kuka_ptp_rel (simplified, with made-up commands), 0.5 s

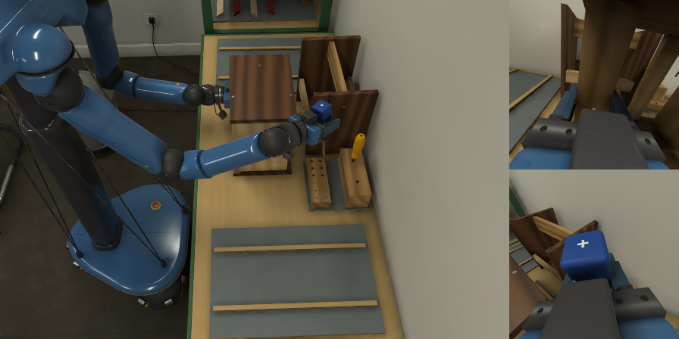R joints 6 33 89 48 -66 -51, 758 -137 306, 74 61 -30, 67 -73 15, 46. L joints -16 -12 106 -79 -18 78, 569 144 142, 100 2 1, 2 -100 0, 58. Torso joints 715. Base. Camera 526 -1026 1278, 1 59 -80, 100 -2 0

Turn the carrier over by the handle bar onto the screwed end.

R: PTP_REL {A1 4.87, A2 0.60, A3 -14.14, A4 2.06, A5 8.94, A6 -1.45}
R: GRIP(36.6)
L: GRIP(47.8)
